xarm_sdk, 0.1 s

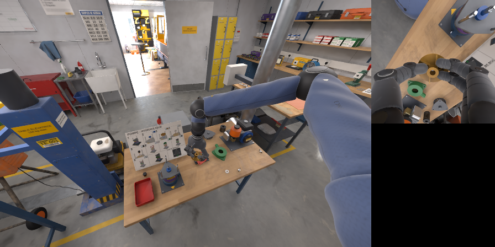R 627 -61 207, -1 -1 -100, 52 86 -1, 18, tips 0 -23 160, 15 15 160, -15 20 161. Base. Camera 144 -4 877, 77 1 -64, 2 -100 0
arm.set_servo_cartesian([627.0, -61.4, 206.5, -179.6, -0.1, 148.8])
arm.set_gripper_position(101)
arm.move_thumb(0.0, -23.1, 160.1)
arm.move_index(15.2, 15.3, 160.4)
arm.move_middle(-15.2, 19.8, 160.7)
base.move(0.0, 0.0, 0.0)

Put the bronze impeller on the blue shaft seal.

arm.set_servo_cartesian([610.3, -4.5, 220.3, -179.7, -0.3, 148.9])
arm.set_gripper_position(18)
arm.move_thumb(0.0, -14.6, 155.6)
arm.move_index(15.2, 12.1, 159.5)
arm.move_middle(-15.2, 12.7, 157.6)
base.move(0.1, 0.0, 0.0)
